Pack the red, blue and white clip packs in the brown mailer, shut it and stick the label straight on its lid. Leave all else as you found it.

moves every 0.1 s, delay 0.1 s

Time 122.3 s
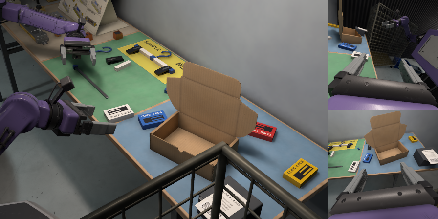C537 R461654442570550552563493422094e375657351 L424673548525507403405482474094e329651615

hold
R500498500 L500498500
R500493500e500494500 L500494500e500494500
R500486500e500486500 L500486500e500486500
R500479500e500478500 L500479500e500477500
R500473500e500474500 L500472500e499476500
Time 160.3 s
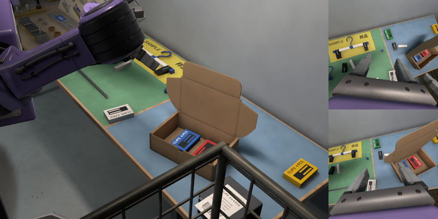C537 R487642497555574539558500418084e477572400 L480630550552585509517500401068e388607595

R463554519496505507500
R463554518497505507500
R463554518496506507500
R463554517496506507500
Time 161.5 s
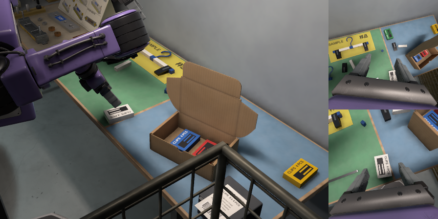C537 R457686512545586522544500410084e478595444 L480630550552585509517500401068e388607595

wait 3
R502507501500500500497
R504515503500500500496
R507526506499499500500
R509533508500499500497
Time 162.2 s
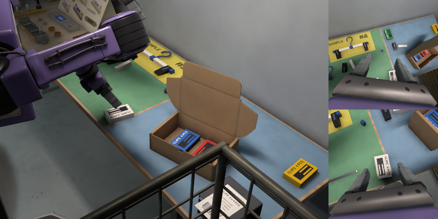C537 R457688512545586522544500410080e478596445 L480630550552585509517500401068e388607595

R509534508500499500500
R509531506500499500497
R507524504
R506519503500499500497
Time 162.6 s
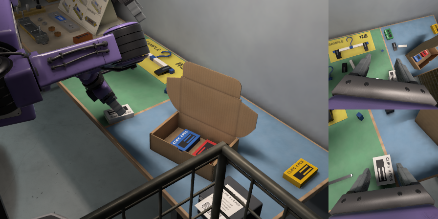C537 R460699515545587522545500410074e477604447 L480630550552585509517500401068e388607595

R504514502
R504510502501500500497
R502506501
R501502500500500500497
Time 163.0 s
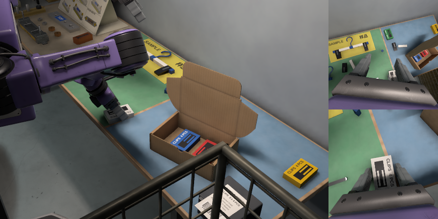C537 R462705516545587522545500411068e477608448 L480630550552585509517500401068e388607595

hold
R500500500500500500497
hold
R500500500500500500497
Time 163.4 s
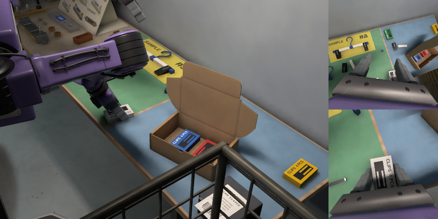C537 R462705516545587522545500411062e477609448 L480630550552585509517500401068e388607595

hold
R500500500500500500497
hold
R500500500
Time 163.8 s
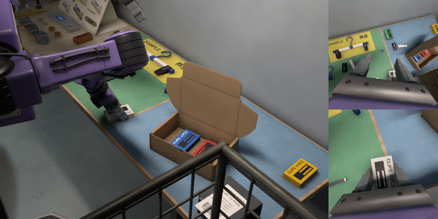C537 R462705516545587522545500411057e477609448 L480630550552585509517500401068e388607595

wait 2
R500499500
R500494500
R500486500
R500474500
R501464498
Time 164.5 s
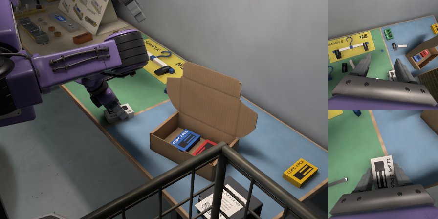C537 R463704516545587523545500411057e477608448 L480630550552585509517500401068e388607595

R507459492500498500500
R514461483500496500500
R526468470500493500500
R535475460500491500500
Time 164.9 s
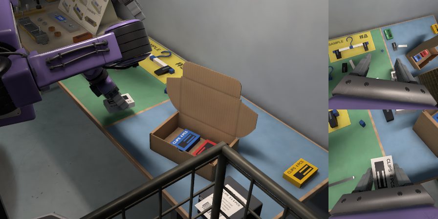C537 R464693515544587523546500411057e480599442 L480630550552585509517500401068e388607595

R542480453500490500500
R545483451500489500500
R547485452499489500500e502482423
R549487453499489500500e495486426
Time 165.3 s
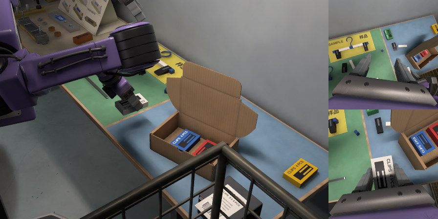C537 R478683500541586529557500418057e485591419 L480630550552585509517500401068e388607595

R551490456499489500500e490490431
R554494458500489500500e487496437
R557498462500488500500
R560502466500489500500
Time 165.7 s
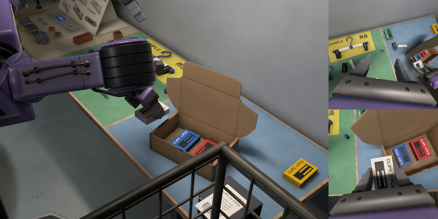C537 R493680486537587533566500425057e483588395 L480630550552585509517500401068e388607595

R560507472500489500500
R558510478500490499500
R547510484500492499500
R534507489500494499500
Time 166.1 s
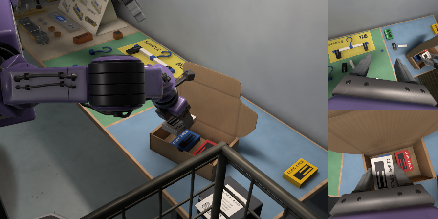C537 R513681475532587538576501435057e480589384 L480630550552585509517500401068e388607595

R518504494
hold
hold
hold
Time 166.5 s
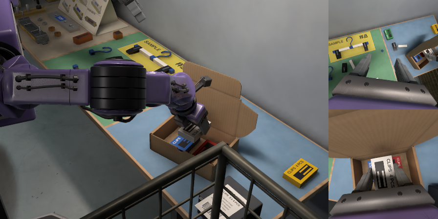C537 R524683471530586540580500440057e480591384 L480630550552585509517500401068e388607595

R502507503
R504514506
R505526507
R504532507500499500500
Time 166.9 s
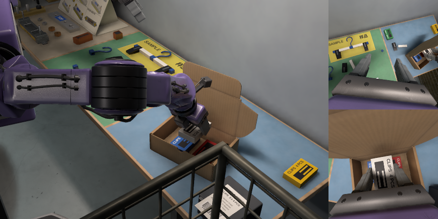C537 R525685472530586540580500440057e481591386 L480630550552585509517500401068e388607595

R503533504
R501528502
R500520500
R499513500
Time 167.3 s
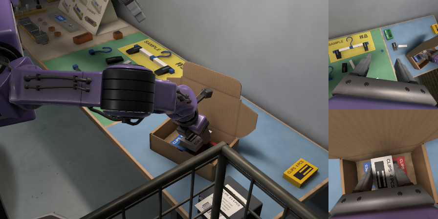C537 R526695474530587540580500440057e484597390 L480630550552585509517500401068e388607595

R500506500
R500503500500500500511
hold
hold
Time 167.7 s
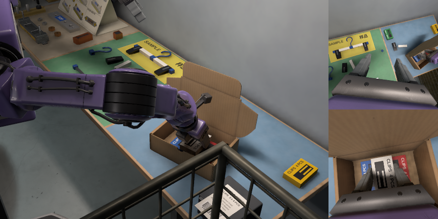C537 R526699474530586540580500441068e484599391 L480630550552585509517500401068e388607595

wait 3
R500496500
R500491500
R500481500
R500473498
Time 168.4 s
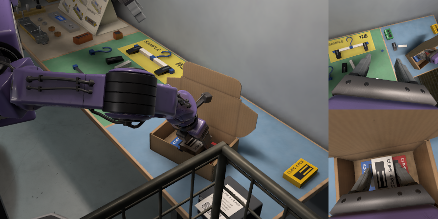C537 R526698474530586540580500441068e484599391 L480630550552585509517500401068e388607595

R503465492
R508463484500500500472
R518468471501500500500
R527477461501500499500
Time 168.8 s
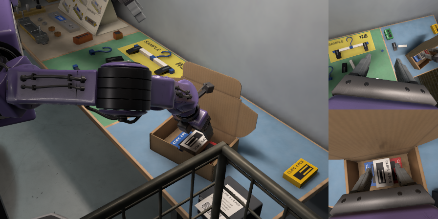C537 R527689473530586540580500440065e482593387 L480630550552585509517500401068e388607595

R536488457502500499500
R540496459
R535501469501500499500
R527503479
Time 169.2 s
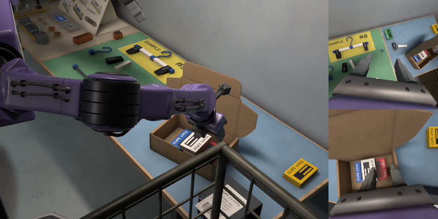C537 R538682459531585542580500440040e477594377 L480630550552585509517500401068e388607595

R515502490
hold
hold
hold
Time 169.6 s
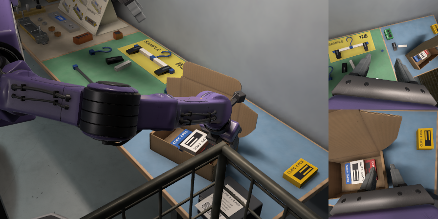C537 R545683453531585542580500441040e477596376 L480630550552585509517500401068e388607595

hold
Re499507496
Re498514493
Re496520489
Re496520490
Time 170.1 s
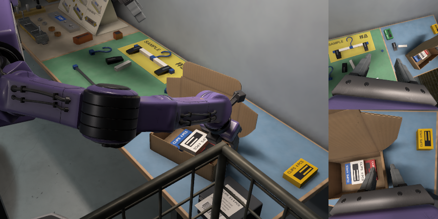C537 R545683454531585542580500441040e477598375 L480630550552585509517500401068e388607595

Re497519492
hold
hold
hold
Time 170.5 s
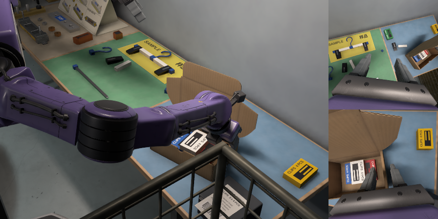C537 R545683453531585542580500441040e476604372 L480630550552585509517500401068e388607595

hold
R501505501501500500500
R501511502
R502520503
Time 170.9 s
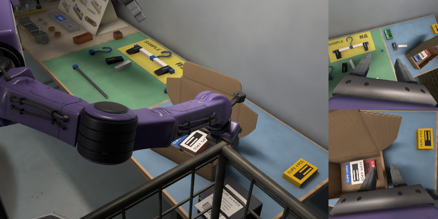C537 R545683454531585542580500441040e476605372 L480630550552585509517500401068e388607595

R503524504
R502526503
R501523502
R500518500
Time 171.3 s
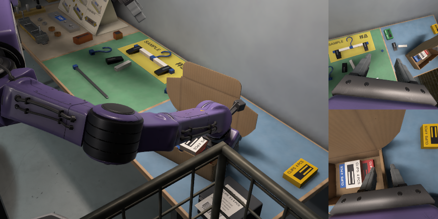C537 R546691455531585543580500441040e478608375 L480630550552585509517500401068e388607595

R500512500
R500507500
hold
hold
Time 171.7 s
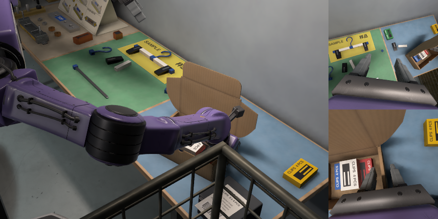C537 R546696455531585543580500440040e479610376 L480630550552585509517500401068e388607595

R500500500500500500469
hold
hold
hold
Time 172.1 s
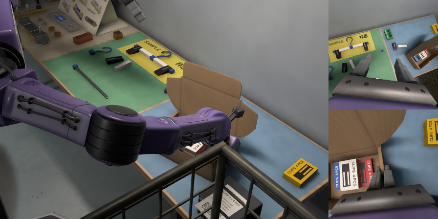C537 R546696455531585543580500441011e479610376 L480630550552585509517500401068e388607595

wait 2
R498500498500502500500
R496500497500504500500
R492500494500508500500
R488500493500511500500
R485500491500513500500
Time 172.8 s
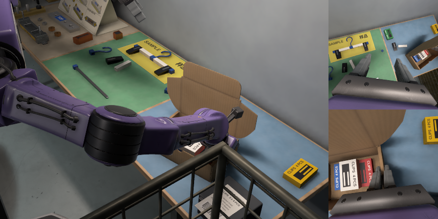C537 R545696454533585542578500437011e478609375 L480630550552585509517500401068e388607595

R484500490500514500500
R483500490499514500500
R483500491500514500500
R483500492500514500500
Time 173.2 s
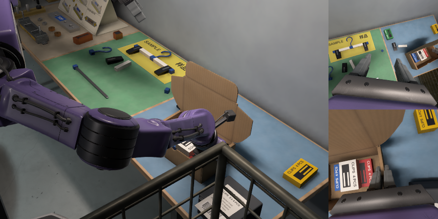C537 R540696451539585536567500426011e476608371 L480630550552585509517500401068e388607595

R483500492500514500500
R483500493500513500500
R483500494500512500500
R487500495500510500500
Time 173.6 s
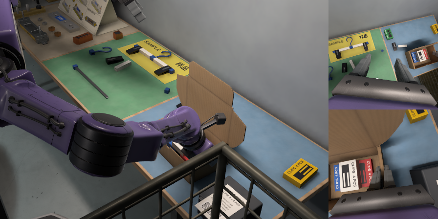C537 R535696448544585530556500417011e473608368 L480630550552585509517500401068e388607595

R490500497500507500500
R495500498
R498500499500502501529
hold
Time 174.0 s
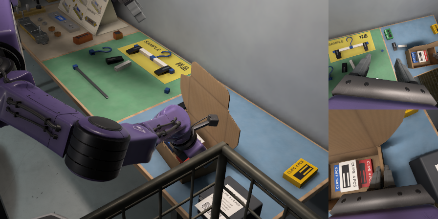C537 R530696446547584525546500411010e472609366 L480630550552585509517500401068e388607595

hold
R500500500
hold
hold
R499494500 L503500496500503500472
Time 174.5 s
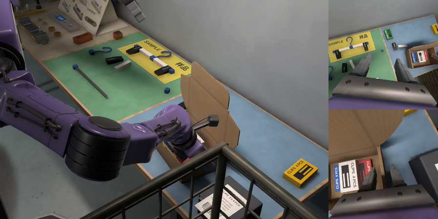C537 R530696446547585524545500411039e472609366 L480630550552585509517500401068e388607595

R498487499500499500500 L508501490500506499500
R497475498 L515501480499511498500
R497467497500497500500 L521502472499516498500
R499464495500493499500 L526502466498519497500
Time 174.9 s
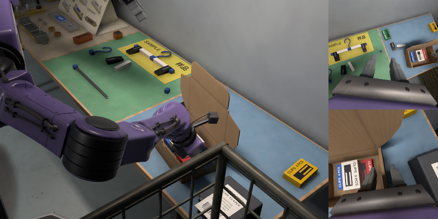C537 R529692446547585525546500411039e471607365 L482630548553585506511500401040e390608595

R500466494501488499500 L528502463498521497500
R503472491502482499500 L529502462498522497500
R505477489502479500500 L529502462498523497500
R506480488502477500500 L529502461499523497500e528511485
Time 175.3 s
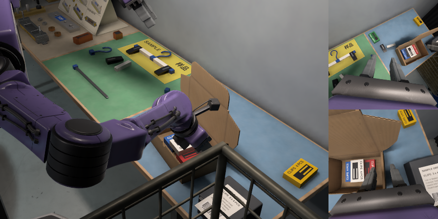C537 R529680444544584531556501417039e466605359 L491631536555583491488498401040e399610592

R506481489502476499500 L529502461498522496500
R507480489502476499500 L528502462498522496500
R507481489503475499500 L528503462498522496500
R507480489503475499500 L527503462498522496500
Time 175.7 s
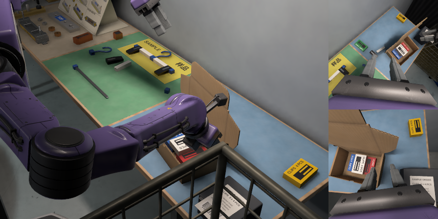C537 R531674440536583542574502433039e460605354 L500631524554581477465497406040e409613586

R508481490503475499500 L527502462498522497500
R509481491502476499500 L527502462498522497500
R510482492502476500500 L527502463498523497500
R512482493502476499500 L527503463498523496500
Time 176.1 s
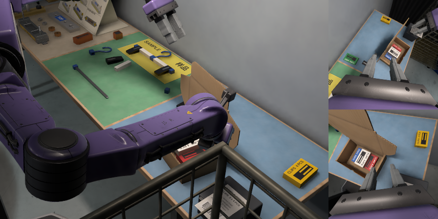C537 R534668437523581553590503457039e460604354 L510632511549579462442497419040e419614578

R513483495502475499500 L527502464498522496500
R515484498502475499500 L526502464499521496500
R516486501502476499500 L524501466499520497500
R518488503502476499500 L519501473499516497500
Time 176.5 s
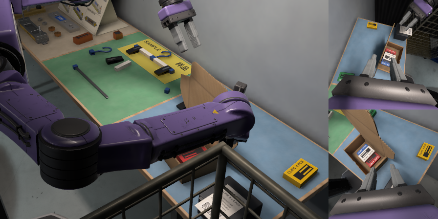C537 R538661434505580560599503488039e465602358 L520633497538576447420498440040e429614567

R518491505502476499500 L513501481499511498500
R519492508502476499500 L507500491499506499500
R518494510502476499500
R518495511502477499500
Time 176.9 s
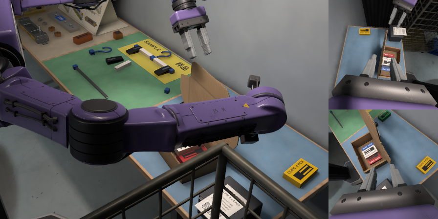C537 R544658435490578561599502512039e475600370 L525634490532575441412500452040e435613557

R517497510502478499500 L500500500
R513498508502482499500
R509498506502487499500
R505499503
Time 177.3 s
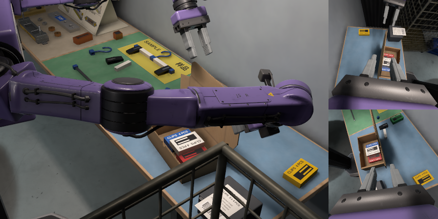C537 R550656439473577558591501541039e484602389 L526634489531574441411500454040e435612556

R502499501
hold
hold
hold
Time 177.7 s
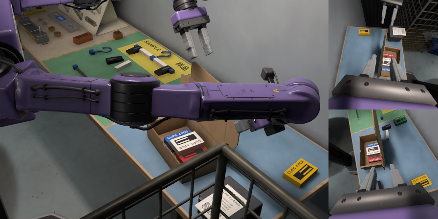C537 R552656440470576557589500546039e486604395 L526634489531574441411500454040e435613556

R499504503 L501503498
R496509507 L503507495
R493516512 L505513490
R492521516 L507517486
